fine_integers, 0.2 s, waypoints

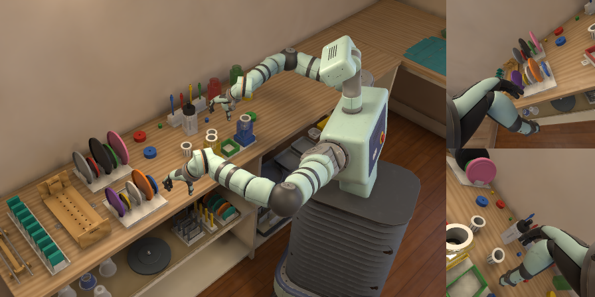R 569 17 174, 4 -3 -100, 99 -14 4, 71, tips 13 -3 105, 20 81 105, 6 81 105. L 485 464 201, 0 0 -100, -99 -14 0, 60, tips 13 -3 104, 20 -75 105, 6 -76 105. Base. Camera -126 1331 1361, 34 -65 -68, -89 -46 0
56884,1673,17385,23409,20262,203,7119,1290,-295,10461,2033,8103,10523,585,8065,10517,48482,46438,20102,23656,-20648,17,6012,1288,-267,10437,2042,-7500,10540,559,-7578,10540,0,0,0

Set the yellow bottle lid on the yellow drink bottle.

57533,-3331,16119,24216,19355,37,7077,1302,-296,10469,2026,8166,10556,581,8088,10516,48454,46488,20098,23667,-20645,5,6031,1294,-237,10452,2039,-7521,10539,554,-7629,10538,1,-1,-2
